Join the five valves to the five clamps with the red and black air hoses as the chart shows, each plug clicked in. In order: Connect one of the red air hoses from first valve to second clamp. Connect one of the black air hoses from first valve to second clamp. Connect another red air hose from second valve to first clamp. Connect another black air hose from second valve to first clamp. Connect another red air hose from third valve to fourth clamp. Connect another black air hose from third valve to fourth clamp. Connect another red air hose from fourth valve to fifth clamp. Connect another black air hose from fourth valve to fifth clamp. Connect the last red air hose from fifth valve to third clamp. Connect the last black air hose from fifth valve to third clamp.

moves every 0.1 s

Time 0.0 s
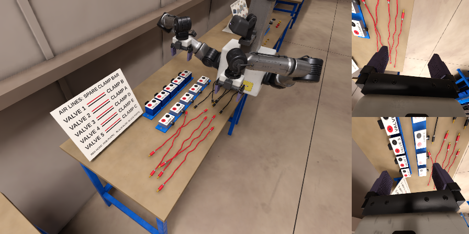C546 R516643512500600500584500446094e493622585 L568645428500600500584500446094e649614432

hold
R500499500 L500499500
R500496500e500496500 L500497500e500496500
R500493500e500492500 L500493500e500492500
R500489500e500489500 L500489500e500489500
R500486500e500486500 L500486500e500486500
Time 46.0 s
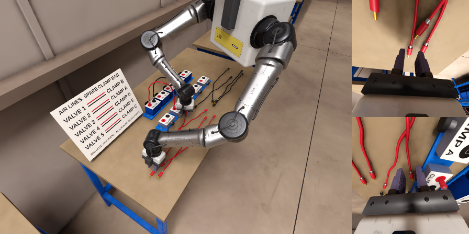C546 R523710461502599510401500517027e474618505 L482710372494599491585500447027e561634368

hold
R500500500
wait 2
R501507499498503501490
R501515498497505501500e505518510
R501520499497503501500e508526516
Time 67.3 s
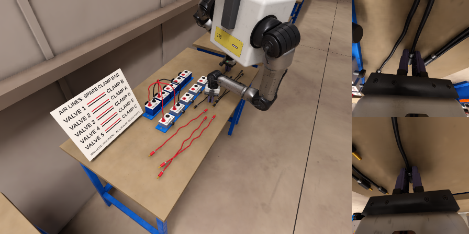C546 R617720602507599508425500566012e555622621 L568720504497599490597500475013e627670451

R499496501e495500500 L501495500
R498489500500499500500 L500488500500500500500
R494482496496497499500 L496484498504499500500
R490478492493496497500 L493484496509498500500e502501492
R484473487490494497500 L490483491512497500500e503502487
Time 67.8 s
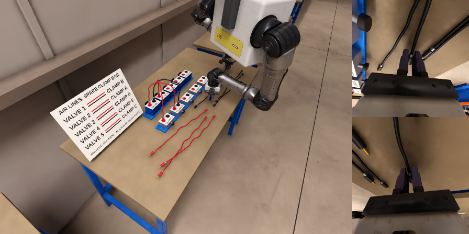C546 R614713601508600503422504563012e550618622 L567714504498600496597501476012e628670450

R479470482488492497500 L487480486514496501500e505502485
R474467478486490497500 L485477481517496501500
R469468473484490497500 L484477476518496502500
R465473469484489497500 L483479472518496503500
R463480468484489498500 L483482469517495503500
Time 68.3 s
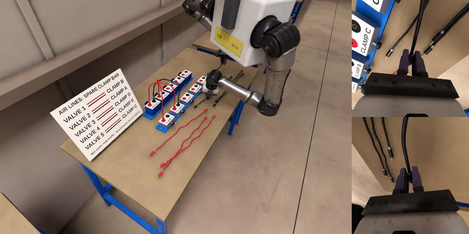C546 R600697588516597481414523545012e533604625 L559703493494596526598510485012e632670440

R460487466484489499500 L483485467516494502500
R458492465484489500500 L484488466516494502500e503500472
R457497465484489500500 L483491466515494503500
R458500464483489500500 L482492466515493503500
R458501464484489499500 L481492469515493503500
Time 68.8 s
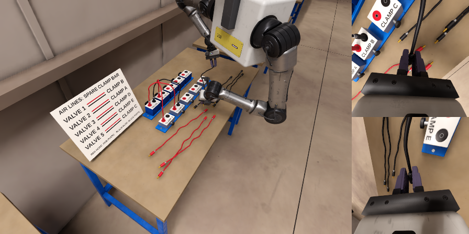C546 R578693569523587457407533518011e521595623 L550696475485584552599517500012e634670427

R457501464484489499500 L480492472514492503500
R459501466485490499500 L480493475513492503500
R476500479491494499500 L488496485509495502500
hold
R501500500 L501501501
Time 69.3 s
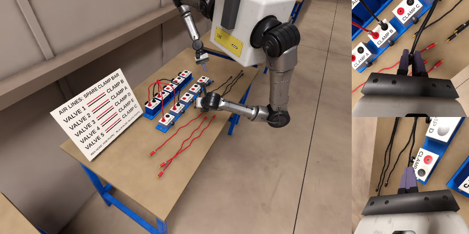C546 R562693556531577445407536498000e517593621 L543693464476573564597520513012e634670421

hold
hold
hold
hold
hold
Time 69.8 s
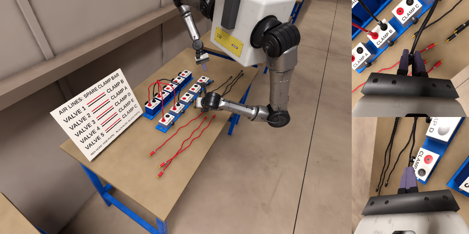C546 R563694556531577445407536498000e517593621 L543694465476573564597520513012e634670422

R502500501501500506526
R504501503502501513500
R506501504502502515500
R506501503501502516500
R505501503502501516500
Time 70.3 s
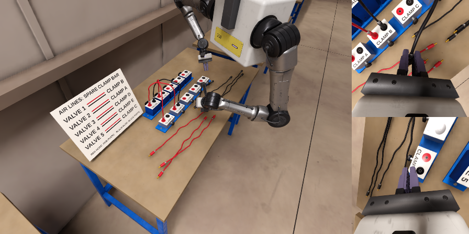C546 R565694558514583446401517501009e520595622 L543694465476573564597520513012e634670422

R505501503503502514500
R509501504505505507500
R512501504508509501500
R514501503511512497500
R515502501512513496500
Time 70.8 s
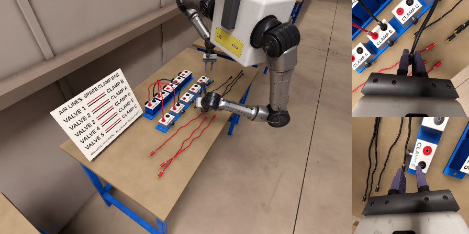C546 R570694560499590456401505514026e524601623 L543694465476573564597520513012e634670422

R514503499512513495500
R512504498512513495500
R510505497512513495500
R508508497513513496500
R506511497513512496500
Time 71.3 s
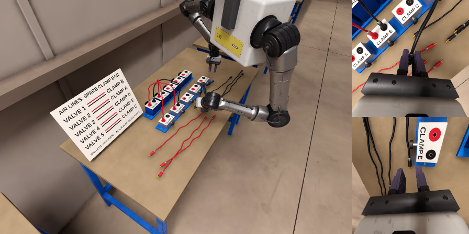C546 R576697559499598478408507538026e531610622 L543694465476573564597520513012e634670422

R504514498513512496500
R502517499513512496500
R501518498512511496500
R500517497511510497500
R500515498509509497500
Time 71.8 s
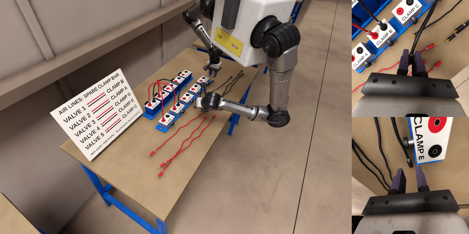C546 R577706558503600501419502558026e536622618 L543694465476573564597520513012e634670422

R500512498507507498500
R499508498505505498500
R500504499
R500502500501501500500
R500501500
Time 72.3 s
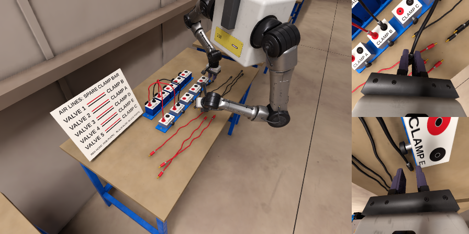C546 R577710557506599508423500564026e538627616 L543694465476573564597520513012e634670422

hold
hold
hold
hold
hold
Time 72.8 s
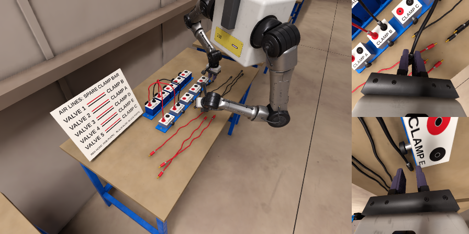C546 R577710557506599508423500564026e538627616 L543694465476573564597520513012e634670422

R501501500495497503494
R502501500491494506500
R503501501490493507500
R503501501490492507500
R502501501489492507500
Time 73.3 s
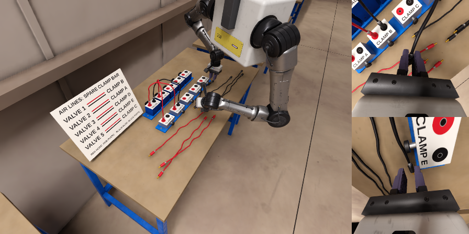C546 R578710557497600494417500556020e539624618 L543694465476573564597520513012e634670422

R502502501490493507500
R501508500494496505500
R501515498
R500516497
R500512498
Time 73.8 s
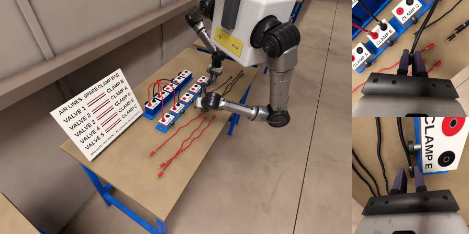C546 R578715557490598484414500551020e541625618 L543694465476573564597520513012e634670422

R503507498
R505504496
R504504497
R502504498
R500503500
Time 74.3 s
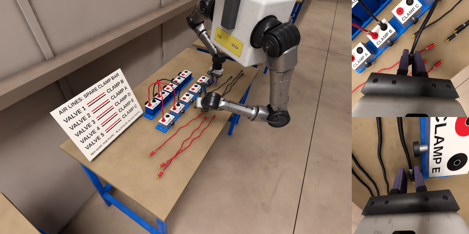C546 R580718555490598484414500551020e543628617 L543694465476573564597520513012e634670422

R500502500
hold
R500501499
hold
R500500500
